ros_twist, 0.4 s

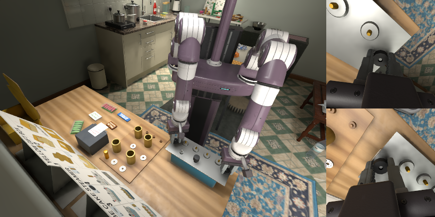R 385 -116 101, 0 0 -100, -47 88 0, 28. L 478 131 98, 0 0 -100, -14 99 0, 27. Base. Camera 928 -77 746, -75 -16 -64, -26 96 6

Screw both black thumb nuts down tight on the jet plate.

right_twist: {linear: {x: 0.000, y: -0.002, z: 0.000}, angular: {x: 0.00, y: 0.00, z: 0.00}}
right_gripper: {position: 0.022}
left_twist: {linear: {x: 0.000, y: 0.001, z: 0.000}, angular: {x: 0.00, y: 0.00, z: -0.01}}
left_gripper: {position: 0.022}
cmd_vel: {linear: {x: 0.000, y: 0.000}, angular: {z: 0.000}}
